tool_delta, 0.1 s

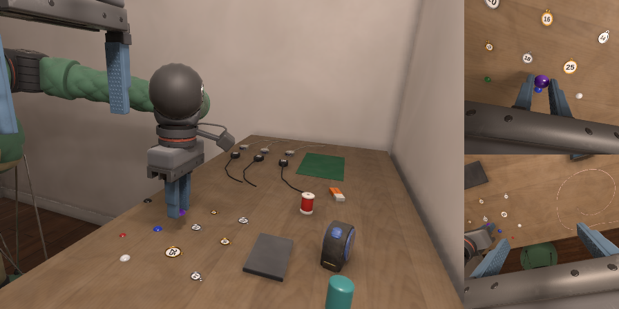R -147 40 263, 0 100 0, -37 0 -93, 110. L -89 245 466, -1 100 1, -37 0 -93, 24. Camera 301, 1 29 96, 100 -4 0

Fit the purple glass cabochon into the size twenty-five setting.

R500500500500500500500 L514533500500501500497
